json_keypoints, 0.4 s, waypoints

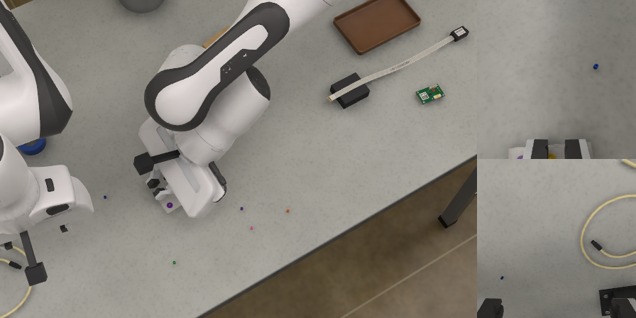R 413 -445 154, 4 2 -100, -29 -96 -3, 80. L 407 -224 35, -6 -73 -68, -100 8 0, 12. Camera 913 -440 1248, -35 27 -90, 59 81 2
{"right": {"points": [408.7, -447.0, 273.5, 427.7, -396.8, 155.0, 398.6, -492.4, 152.1]}, "left": {"points": [413.8, -136.5, 117.1, 390.8, -222.5, 35.1, 422.9, -225.1, 35.1]}}

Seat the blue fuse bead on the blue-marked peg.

{"right": {"points": [408.9, -446.7, 273.5, 427.9, -396.6, 155.0, 398.7, -492.2, 152.1]}, "left": {"points": [387.2, -186.5, 122.6, 356.0, -269.4, 40.1, 387.6, -275.1, 40.1]}}
